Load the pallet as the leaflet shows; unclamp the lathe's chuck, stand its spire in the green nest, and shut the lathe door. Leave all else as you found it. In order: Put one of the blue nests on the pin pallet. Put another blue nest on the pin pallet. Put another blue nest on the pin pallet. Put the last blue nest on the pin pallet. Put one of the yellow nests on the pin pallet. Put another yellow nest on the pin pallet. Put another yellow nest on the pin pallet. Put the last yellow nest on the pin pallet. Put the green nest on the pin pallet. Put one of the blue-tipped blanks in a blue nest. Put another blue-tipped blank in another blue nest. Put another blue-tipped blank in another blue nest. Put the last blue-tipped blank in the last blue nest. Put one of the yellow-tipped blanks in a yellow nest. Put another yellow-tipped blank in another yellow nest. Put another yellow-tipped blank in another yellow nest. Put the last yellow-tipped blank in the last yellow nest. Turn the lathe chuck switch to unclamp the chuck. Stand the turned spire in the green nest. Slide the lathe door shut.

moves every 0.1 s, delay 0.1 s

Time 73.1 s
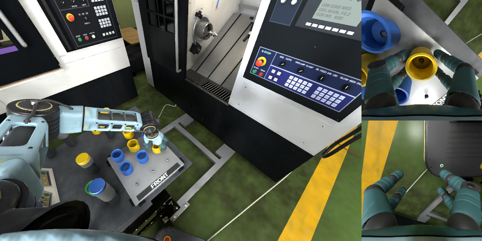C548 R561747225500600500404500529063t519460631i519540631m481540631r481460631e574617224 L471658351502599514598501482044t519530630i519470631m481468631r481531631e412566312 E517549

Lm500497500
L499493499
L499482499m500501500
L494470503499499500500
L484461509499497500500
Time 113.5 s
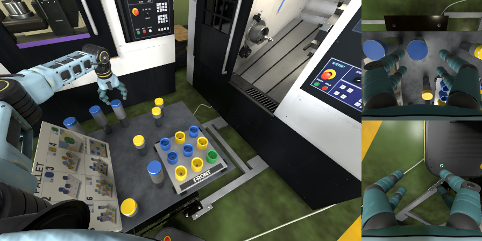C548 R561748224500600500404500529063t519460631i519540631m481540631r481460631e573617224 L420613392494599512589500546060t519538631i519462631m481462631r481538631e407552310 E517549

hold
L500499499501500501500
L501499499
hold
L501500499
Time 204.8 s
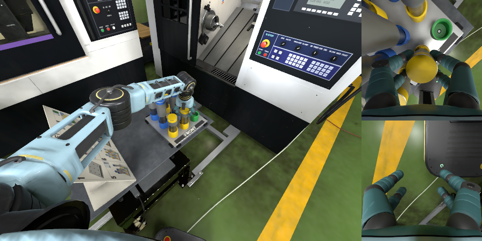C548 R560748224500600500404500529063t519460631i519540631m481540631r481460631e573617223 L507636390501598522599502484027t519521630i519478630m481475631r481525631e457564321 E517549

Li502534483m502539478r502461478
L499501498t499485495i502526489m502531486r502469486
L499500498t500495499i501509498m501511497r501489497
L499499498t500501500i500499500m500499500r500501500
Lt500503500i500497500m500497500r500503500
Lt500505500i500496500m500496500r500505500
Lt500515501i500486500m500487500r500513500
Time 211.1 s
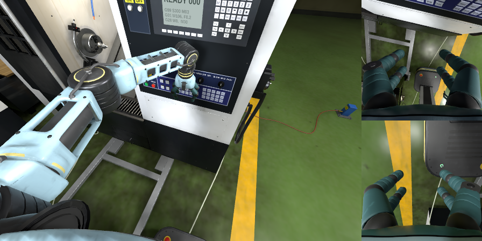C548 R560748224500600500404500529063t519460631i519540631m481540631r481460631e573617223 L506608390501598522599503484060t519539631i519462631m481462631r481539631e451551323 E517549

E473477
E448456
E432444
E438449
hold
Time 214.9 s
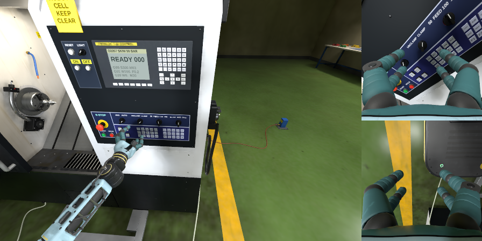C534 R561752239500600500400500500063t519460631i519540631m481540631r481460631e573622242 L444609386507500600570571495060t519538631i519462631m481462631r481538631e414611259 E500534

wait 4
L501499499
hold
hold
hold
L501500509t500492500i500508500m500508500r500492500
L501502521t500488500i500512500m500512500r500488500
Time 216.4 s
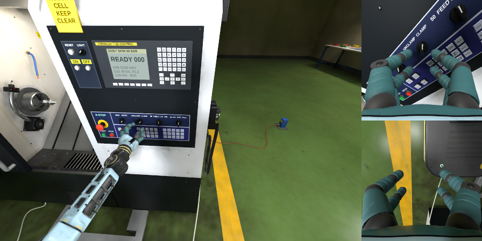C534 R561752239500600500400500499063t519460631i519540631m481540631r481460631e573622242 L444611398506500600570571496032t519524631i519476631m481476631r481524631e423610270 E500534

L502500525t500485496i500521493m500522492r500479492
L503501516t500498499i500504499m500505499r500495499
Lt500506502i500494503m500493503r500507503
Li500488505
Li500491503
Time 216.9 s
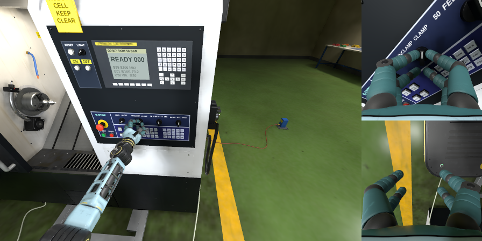C534 R561752239500600500400500500063t519460631i519540631m481540631r481460631e572622242 L444611410506500600570571496013t519516629i519487628m481488628r481513628e434606279 E500534

Li500496501
Li500499500m500498500
Lt500495500i500505500m500506500r500495500
Lm500506500
Lt500495500i500505500r500494500
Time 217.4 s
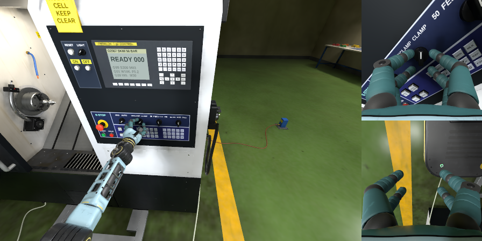C534 R561752239500600500400500500063t519460631i519540631m481540631r481460631e572622242 L445612410506500600570571495022t519519631i519481631m481482631r481519631e434606279 E500534

Lt500495500i500505500m500506500r500494500
Lt500495500i500505500m500506500r500494500
Lt500495500i500505500m500506500r500494500
Lt500495500i500505500m500506500r500494500
Lt500495500i500501500m500506500r500494500
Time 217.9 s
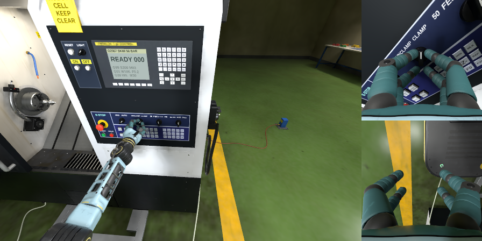C534 R561752239500600500400500500063t519460631i519540631m481540631r481460631e572622242 L445612410506500600571571496008t519511631i519487631m481490631r481510631e434606279 E500534

L500499499t500499500i500502500m500503500r500497500
Lt499491495i500517492m500514492r500486492
Lt499482490i500531482m500527482r500473482
Lt500475484i500539472m500535472r500465472
Lt500476485i500537473
Li500538473
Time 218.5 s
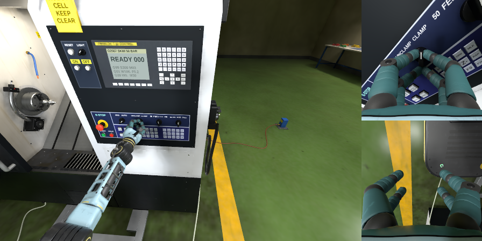C534 R561752239500600500400500500063t519460631i519540631m481540631r481460631e572622242 L444612410506500600571571496002t519508630i519490631m481495630r481505630e434606279 E500534

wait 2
L500499497500500492500
L500500496499500485500
L500500496499500478500
L500500496499500476500
L500500496499500475500
L500500496499500475500
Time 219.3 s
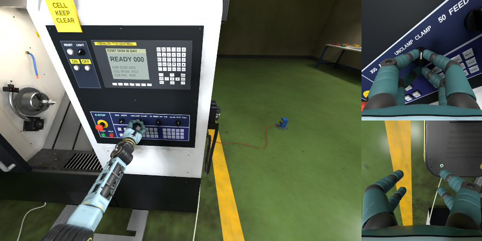C534 R560752239500600500400500499063t519460631i519540631m481540631r481460631e572622241 L445612410506500600583556495002t518508630i519490631m481495630r481505630e435606278 E500534

L501500496499500475500
L501500496499500475500
L501500496499500475500
L501500496498500475500
L501500496498500475500
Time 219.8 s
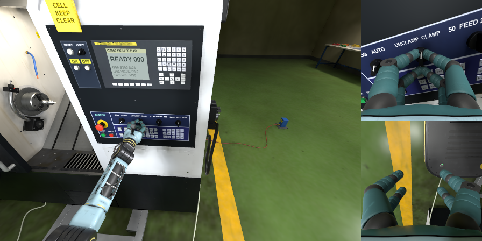C534 R561752239500600500400500499063t519460631i519540631m481540631r481460631e572622241 L445612410506500600596528494002t518508630i519490631m481495630r481505630e437607278 E500534

L501500496499500475500
L501500497499500475500
L501500497499500475500
L501500496499500475500
L501500496499500475500
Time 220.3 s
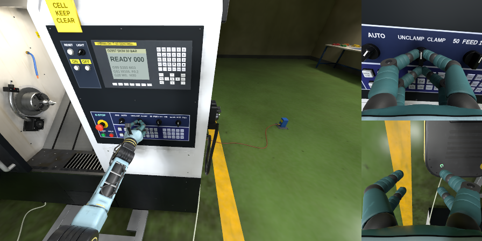C534 R560752239500600500400500500063t519460631i519540631m481540631r481460631e572622241 L446612410506500600599491494002t518508630i519490631m481495630r481505630e438607278 E500534

L501500496499500475500
L501500496498500475500
L501500496498500475500
L501500496498500475500
L501500496499500475500
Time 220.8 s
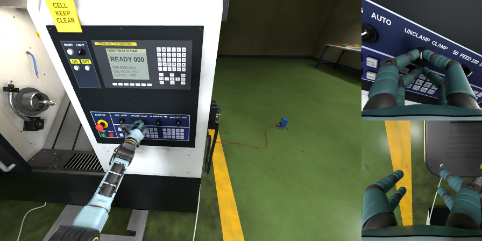C534 R561752239500600500400500500063t519460631i519540631m481540631r481460631e572622241 L447612410506500600590457495002t519508630i519490631m481495630r481505630e439607278 E500534

L501500496499500475500i499537473
L502499496499500474500i499537473
L502499496499500476500i499537473
L501500496499500482500i499537473
Li499537473
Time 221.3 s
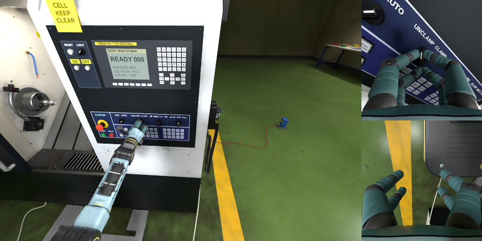C534 R561752239500600500400500500063t519460631i519540631m481540631r481460631e572622241 L447611410506500600573432495002t519508630i519490631m481495630r481505630e439607278 E500534

Li499537473
Li499537473
Li499537473
Li499537473
Lt500487494i499521489m500519489r500481489
L500501494t500499500i500499500m500501500r500501500
Lt500502500i500498500m500498500r500502500
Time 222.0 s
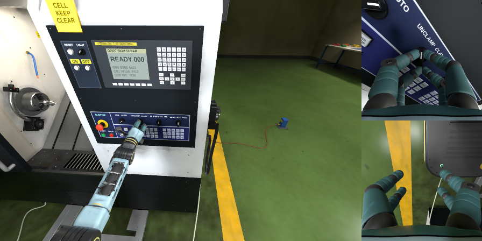C534 R561752239500600500400500500063t519460631i519540631m481540631r481460631e572622241 L448611410506500600564424496002t518509630i519490631m481495630r481505630e440607278 E500534

Lt500504500i500496500m500496500r500504500
Lt500508500i500491500m500489500r500510500
L500500498t500510500m500489500r500510500
Lt500505500i500495500
Li500499500m500495500r500505500
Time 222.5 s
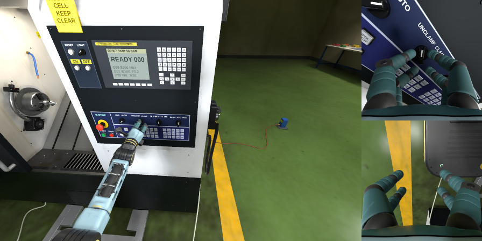C534 R561752239500600500400500500063t519460631i519540631m481540631r481460631e572622242 L448611409506500600564423496022t518519631i519481631m481485631r481516631e440608277 E500534

L499499497
L499501487
L498505475
L498514460497501501500
L497525450495502503500
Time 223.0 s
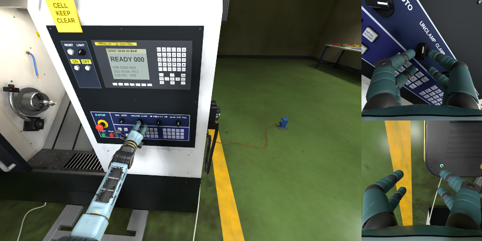C534 R561752239500600500400500500063t519460631i519540631m481540631r481460631e572622242 L447612404506500600564423496022t518519631i519481631m481481631r481519631e439610274 E500534

L498536446491504505500
L498544447489505506500
L499550450487506507500
L499554453487507507500e476508461
L500556455486507507500e477504465
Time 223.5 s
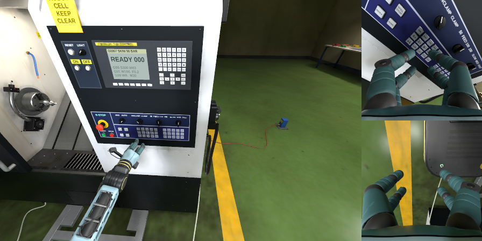C534 R561752239500600500400500500063t519460631i519540631m481540631r481460631e573622242 L447628384511515598569428503022t518519631i519481631m481481631r481519631e432619256 E500534

L500557456486507507500e477502469
L500557456486507507500e477499473
L499558457486506507500e478497476
L500557457486506507500e480496479
L499557457486506507500e482496481
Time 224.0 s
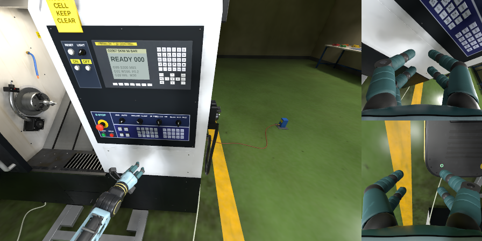C534 R561752239500600500400500500063t519460631i519540631m481540631r481460631e573622242 L447652367517534593576436510022t518519631i519481631m481481631r481519631e423620243 E500534

L499557457486507507500
L499557456486507507500
L500556456486506507500
L500556455486506507500
L500554455486506507500
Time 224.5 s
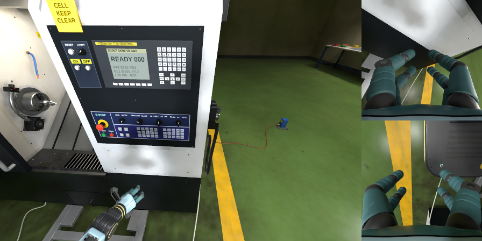C534 R561752239500600500400500500063t519460631i519540631m481540631r481460631e573622242 L447675350520553583583446514022t518519631i519481631m481481631r481519631e417618236 E500534

L499554454486506507500
L499553453486506507500
L499552452485506506500
L499551450485506507500e494497497
L499550449485506507500e496498498
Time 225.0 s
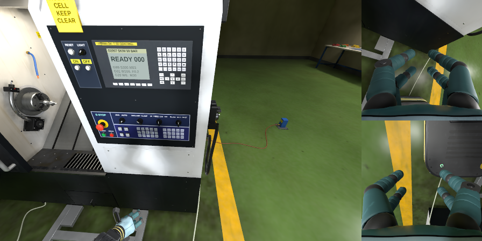C534 R561752239500600500400500500063t519460631i519540631m481540631r481460631e573622242 L447697331521569569589457516022t518519631i519481631m481481631r481519631e416617232 E500534

L499548448486506507500
L499547447486506507500
L499545446486506507500
L499544444486506507500
L499542443486506507500
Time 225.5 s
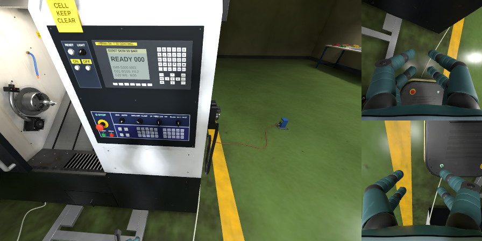C534 R561752239500600500400500500063t519460631i519540631m481540631r481460631e573622242 L446717310518583553594469516022t518519631i519481631m481481631r481519631e416617231 E500534

L498540442486506507500
L498538440486507507500e507502498
L498536439485506507500e508502499
L498534438485506507500
L498532437485506507500
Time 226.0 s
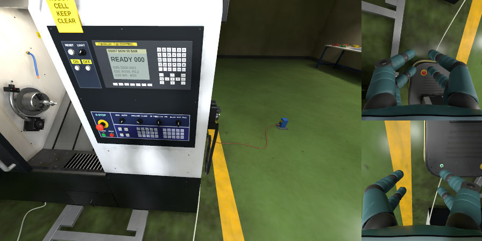C534 R561752239500600500400500500063t519460631i519540631m481540631r481460631e573622242 L445732288514592536597480512022t518519631i519481631m481481631r481519631e419619229 E500534

L498530435486506507500
L497527434486506507500
L498525434486506507500
L497522436486506507500
L498518441487506506500
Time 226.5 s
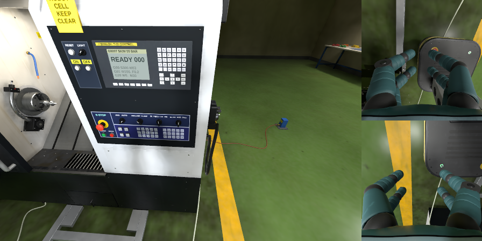C534 R561752239500600500400500500063t519460631i519540631m481540631r481460631e573622242 L444746259507599515600492506022t518519631i519481631m481481631r481519631e426620227 E500534

L498514448489505505500
L499510458491504504500
L498507467493503504500
L499504480
hold
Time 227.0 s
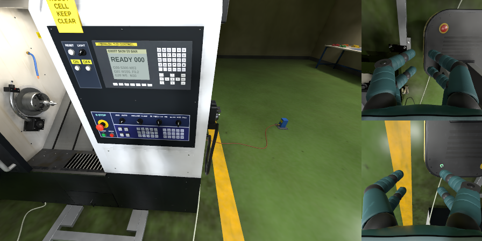C534 R561752239500600500400500500063t519460631i519540631m481540631r481460631e572622243 L443751240500600501600500501022t518519631i519481631m481481631r481519631e432622226 E500534

L500501497
hold
hold
hold
B500500502
B498499509
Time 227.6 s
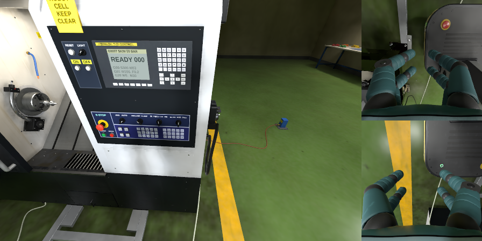C534 R561752239500600500400500500063t519460631i519540631m481540631r481460631e572622242 L443751239500600500600500500022t518519631i519481631m481481631r481519631e433622226 E500534

B495499520
B492498531
B489498542
B487497551
B485497560
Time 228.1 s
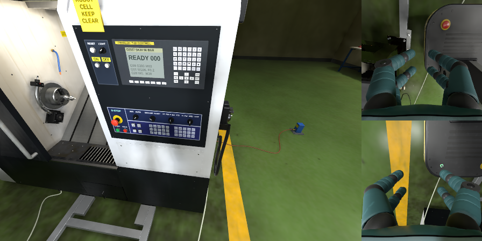C534 R561752239500600500400500499063t519460631i519540631m481540631r481460631e573622242 L443751239500600500600500500022t518519631i519481631m481481631r481519631e433622228 E500534

B483496567
B481495573
B480495578
B479495581
B479494583
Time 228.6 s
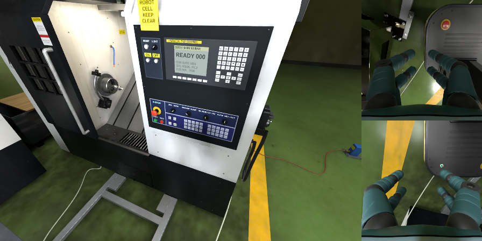C534 R561752239500600500400500499063t519460631i519540631m481540631r481460631e573622241 L443751239500600500600500500022t518519631i519481631m481481631r481519631e433622229 E500534

B479494583
B479495582
B480495580
B481495576
B482495570
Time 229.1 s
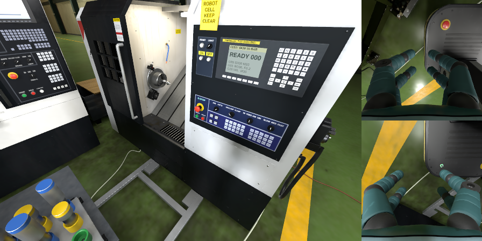C534 R561752240500600500400500500063t519460631i519540631m481540631r481460631e573622242 L443751239500600500600500500022t518519631i519481631m481481631r481519631e434622229 E500534

B484496562
B486497555
B488498546
L500500500 B491498536
Le496500502 B494498525
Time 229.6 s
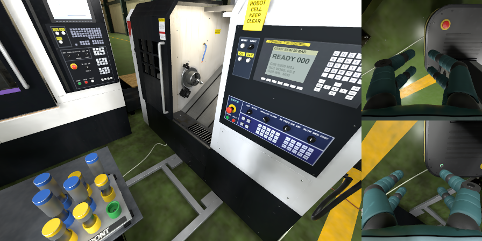C534 R561752240500600500400500500063t519460631i519540631m481540631r481460631e573622242 L443751239500600500600500500022t518519631i519481631m481481631r481519631e433622227 E500534

B496499514
B498501506
B500504506
B501508512
B500513521
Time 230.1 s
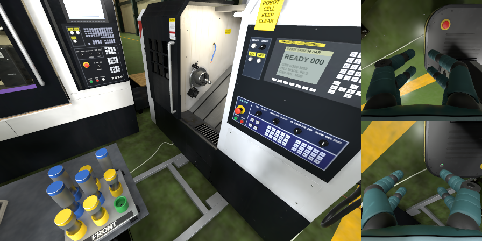C534 R560752240500600500400500500063t519460631i519540631m481540631r481460631e573622242 L443751239500600500600500500022t518519631i519481631m481481631r481519631e432622227 E500534

B500518528
B500522536
B500526543
B499530549
B499534555
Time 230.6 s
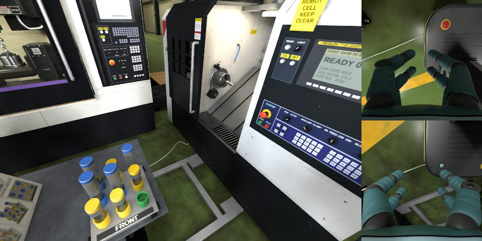C534 R560752239500600500400500500063t519460631i519540631m481540631r481460631e574622241 L443751239500600500600500500022t518519631i519481631m481481631r481519631e434622227 E500534

B499538561
B499541567
B499544572
B498547576
B498549579
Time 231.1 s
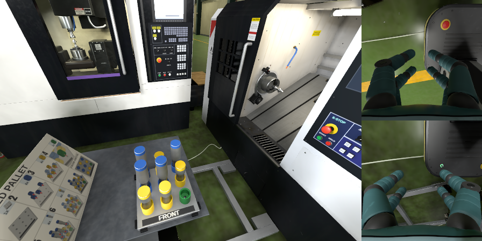C534 R560752239500600500400500499063t519460631i519540631m481540631r481460631e576622240 L443751239500600500600500500022t518519631i519481631m481481631r481519631e435622228 E500534

B498550582
B497552585
B497553587
B497554588
B497554588
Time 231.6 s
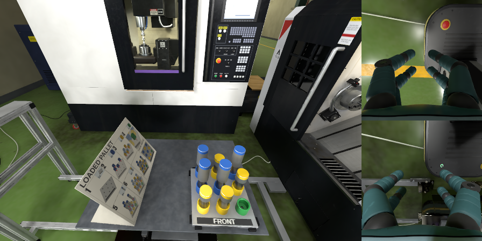C534 R560752239500600500400500499063t519460631i519540631m481540631r481460631e573622242 L443751238500600500600500500022t518519631i519481631m481481631r481519631e432622226 E500534

B497554588
B498553587
B498552585
B498551583
B497549580
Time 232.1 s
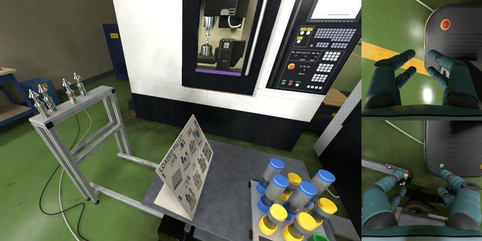C534 R561752239500600500400500500063t519460631i519540631m481540631r481460631e576622240 L443751238500600500600500500022t518519631i519481631m481481631r481519631e435622228 E500534

B498547576
B498544572
B499541567
B499538562
B499535556
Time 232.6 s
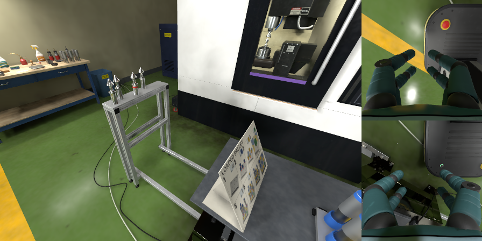C534 R561752239500600500400500500063t519460631i519540631m481540631r481460631e576622241 L444751239500600500600500500022t518519631i519481631m481481631r481519631e435622228 E500534

B499531550
B500527544
B500522537
B500518530
B500513522
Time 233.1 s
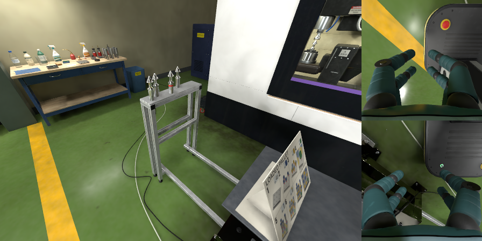C534 R561752239500600500400500500063t519460631i519540631m481540631r481460631e575622242 L444751239500600500600500500022t518519631i519481631m481481631r481519631e434622227 E500534

B500509514
B500504506
hold
hold
B500500500
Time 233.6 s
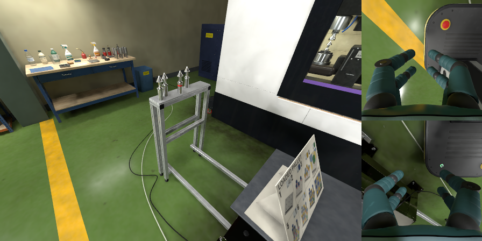C534 R561752239500600500400500500063t519460631i519540631m481540631r481460631e573622243 L443751239500600500600500500022t518519631i519481631m481481631r481519631e432622226 E500534

B502502500
B505505499
B509508499
B512510498
B516512498
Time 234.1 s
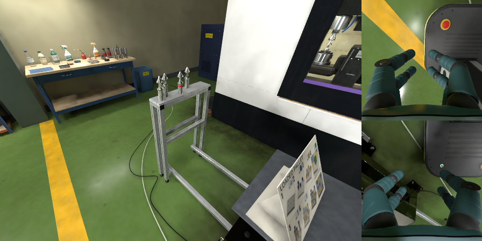C534 R560752240500600500400500500063t519460631i519540631m481540631r481460631e573622243 L443751239500600500600500500022t518519631i519481631m481481631r481519631e433622226 E500534

B519515497
B522518497
B524521496
B528523495
B531525495
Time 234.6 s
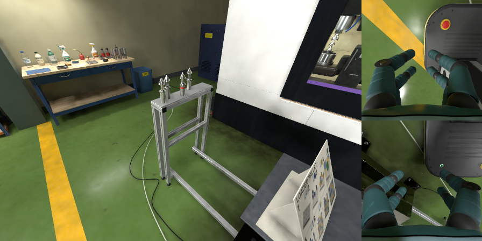C534 R560752240500600500400500500063t519460631i519540631m481540631r481460631e574622242 L443751239500600500600500500022t518519631i519481631m481481631r481519631e433622225 E500534

B534528495
B536530494
B539532494
B541534493
B544536493
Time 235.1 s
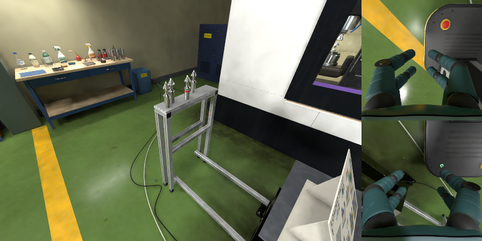C534 R561752240500600500400500499063t519460631i519540631m481540631r481460631e573622243 L443751239500600500600500500022t518519631i519481631m481481631r481519631e432622227 E500534

B546538493
B549540493
B551541492
B552543491
B554544491
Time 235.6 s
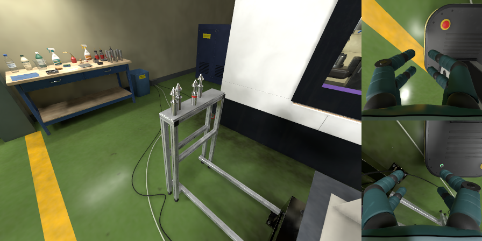C534 R561752240500600500400500500063t519460631i519540631m481540631r481460631e575622240 L443751239500600500600500500022t518519631i519481631m481481631r481519631e434622224 E500534

B556546491
B557546491
B558548491
B559548491
B560549491
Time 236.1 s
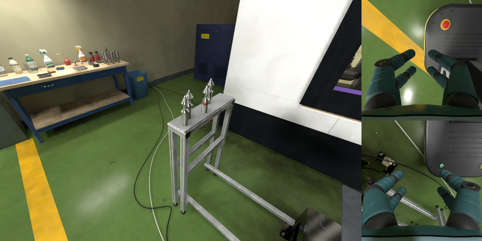C534 R560752240500600500400500500063t519460631i519540631m481540631r481460631e575622240 L443751239500600500600500500022t518519631i519481631m481481631r481519631e435622223 E500534

B560549490
B561550490
B562551490
B562551491
B562550491
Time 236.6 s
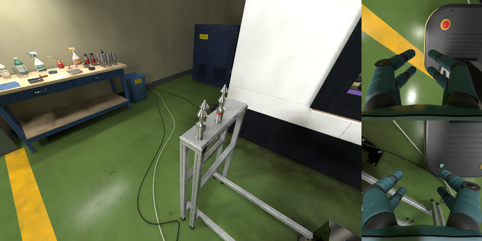C534 R561752240500600500400500500063t519460631i519540631m481540631r481460631e575622240 L443751239500600500600500500022t518519631i519481631m481481631r481519631e435622223 E500534

B561550490
B561550490
B560549490
B560549491
B559548491
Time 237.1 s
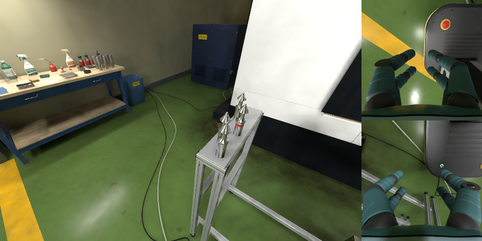C534 R561752239500600500400500500063t519460631i519540631m481540631r481460631e575622240 L443751239500600500600500500022t518519631i519481631m481481631r481519631e435622223 E500534

B558547491
B556546491
B554545491
B553543492
B552542492
